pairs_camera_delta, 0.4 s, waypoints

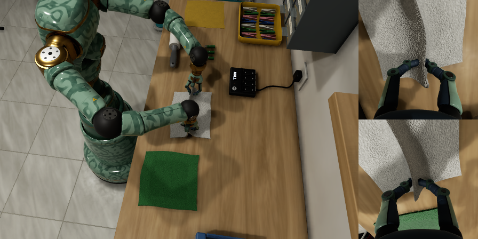R 44 34 1000, 8 38 92, 94 27 -19, 3, tips 0 -11 96, 0 3 93. L 58 -106 1078, -9 74 67, -94 -28 18, 3, tips 0 11 96, 0 -2 93. Camera 920, 0 -49 -87

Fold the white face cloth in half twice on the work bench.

R: position x=+3 y=-25 z=-47 rotation rx=-4.1 ry=+5.8 rz=-10.1 grip=-3 thumb thumb_x=+0 thumb_y=+14 thumb_z=-6 index index_x=+0 index_y=-14 index_z=-7 | L: position x=+3 y=-26 z=-46 rotation rx=+1.5 ry=+3.9 rz=-10.1 grip=-3 thumb thumb_x=+0 thumb_y=-13 thumb_z=-6 index index_x=+0 index_y=+15 index_z=-8
